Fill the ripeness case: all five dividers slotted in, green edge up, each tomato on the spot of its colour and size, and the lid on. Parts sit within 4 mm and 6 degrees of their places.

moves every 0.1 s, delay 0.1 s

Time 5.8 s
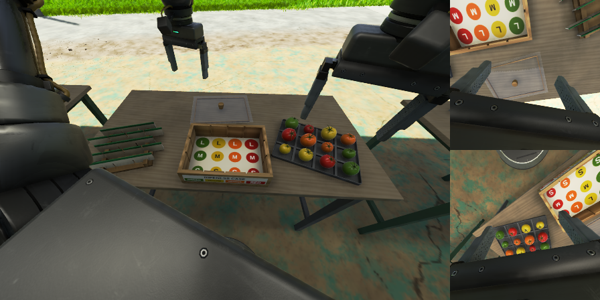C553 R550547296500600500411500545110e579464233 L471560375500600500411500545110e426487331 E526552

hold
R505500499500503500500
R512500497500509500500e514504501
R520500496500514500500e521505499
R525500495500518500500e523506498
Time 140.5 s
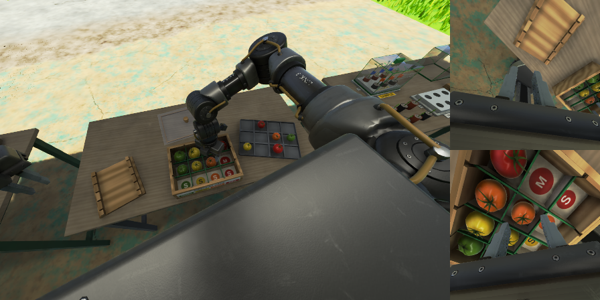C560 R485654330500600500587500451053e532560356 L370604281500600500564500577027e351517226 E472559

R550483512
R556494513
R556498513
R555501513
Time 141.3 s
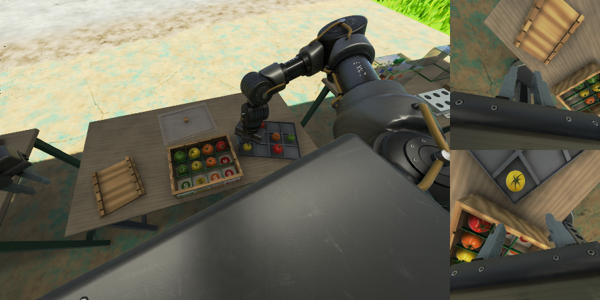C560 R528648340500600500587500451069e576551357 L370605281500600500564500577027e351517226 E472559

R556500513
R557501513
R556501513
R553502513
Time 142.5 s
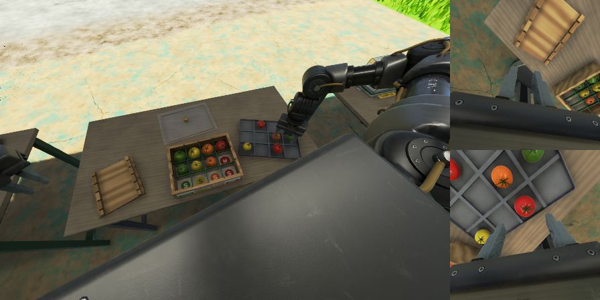C560 R570649349500600500587500451069e621552333 L370604281500600500564500577027e351517225 E472559

R501508500
R501517500e496503504
R500527500e493506507
R500531501
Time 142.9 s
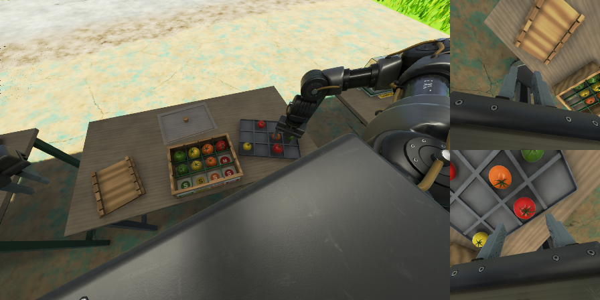C560 R570654349500600500587500451069e620553334 L370604281500600500564500577027e351517226 E472559

R500533500
R500532500
R500527500
R500520500
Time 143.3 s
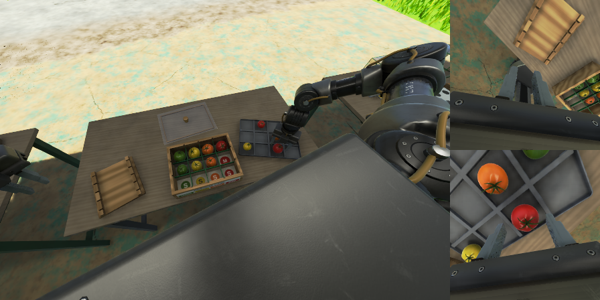C560 R570667349500600500587500451069e616557337 L370604281500600500564500577027e351517225 E472559

R500511500
hold
hold
R500499500500500500478
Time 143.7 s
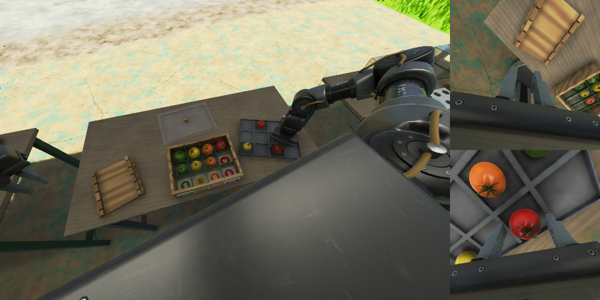C560 R570671349500600500587500451069e614560338 L370604281500600500564500577027e351517225 E472559

hold
hold
hold
hold
hold
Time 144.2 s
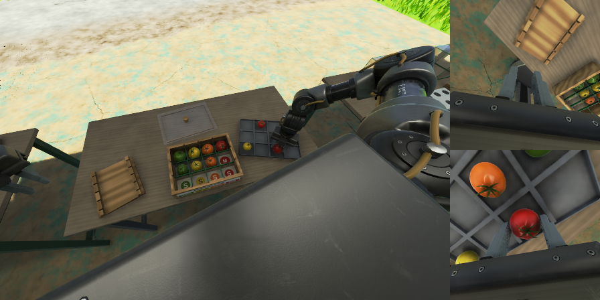C560 R570671349500600500587500451050e614560338 L370604281500600500564500577027e351517225 E472559

hold
R500500499500500500497
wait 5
R500494500
R500488500
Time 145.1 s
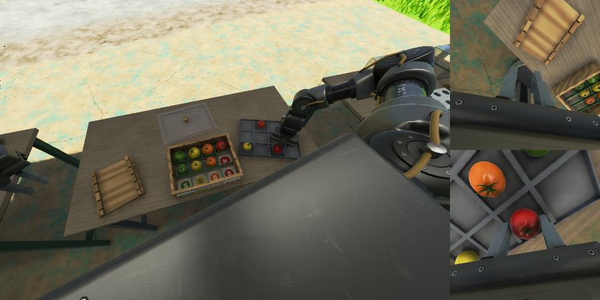C560 R570671349500600500587500451049e614560338 L370604281500600500564500577027e351517225 E472559

R500479500
R499471500
R495460499
R488455497e503481499
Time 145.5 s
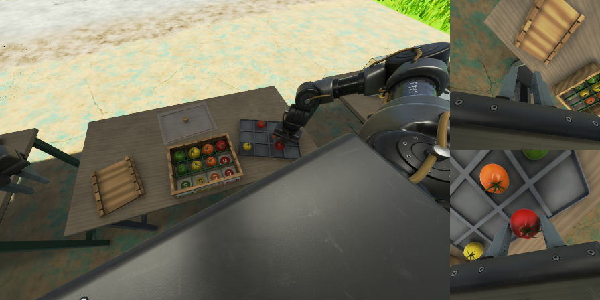C560 R569661349500600500587500451049e617557336 L370604281500600500564500577027e351517225 E472559

R474459494e488482511
R460468491
R451482489
R445491488
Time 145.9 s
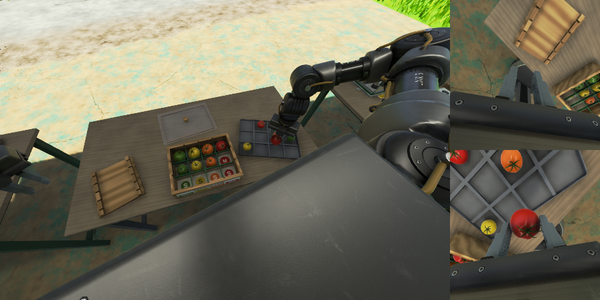C560 R558646347500600500587500451049e613550339 L369604281500600500564500577027e351517226 E472560

R445498488
R445500487e439498530
R446500487
R445500487
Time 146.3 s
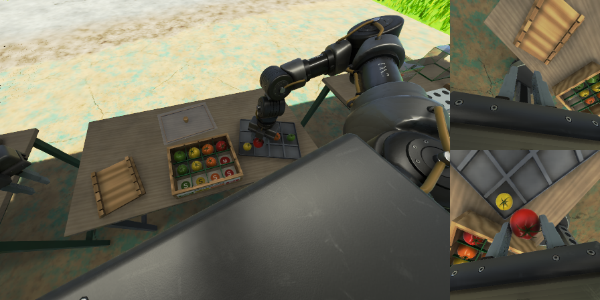C560 R533646341500600500587500451049e585549355 L370604281500600500564500577027e351517225 E472559

R445501487
R445501488
R448503488
R453504489e447504502
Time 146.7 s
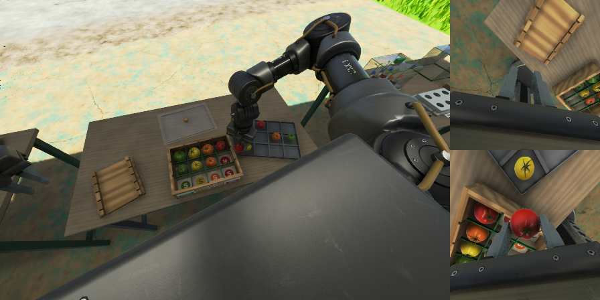C560 R511646337501600500587499451049e560551360 L370604281500600500564500577027e351517225 E472559

R465505491e461503500
R477504495e475502499
R489502497
R497501499
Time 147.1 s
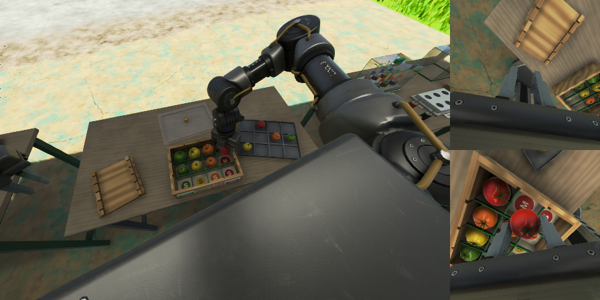C560 R500648334500600500587500451049e548552360 L370604281500600500564500577027e351517226 E472559

hold
hold
hold
R500509500
